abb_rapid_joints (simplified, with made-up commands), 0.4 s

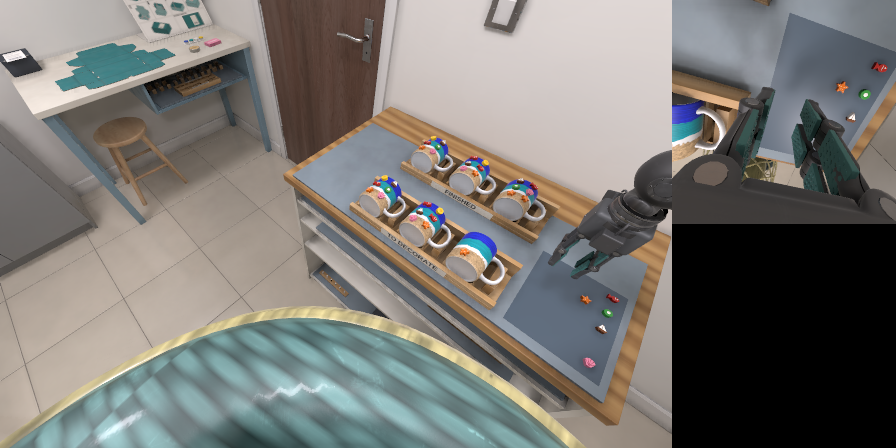R joints 104 58 75 122 95 84 -104, 618 -236 931, 0 0 -100, -23 -97 0, 32. Torso joints 598. Base. Camera 114 36 1438, 52 31 -80, 52 -86 0
MoveAbsJ [104.4,57.9,75.0,122.3,94.8,83.9,-103.8], v10, fine, tool0;
g_MoveTo 32.0;
Set_torso [597.8];
Set_base [0.0,0.0,0.0];

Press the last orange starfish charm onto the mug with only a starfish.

MoveAbsJ [101.2,64.3,71.9,118.5,90.2,80.1,-113.5], v300, fine, tool0;
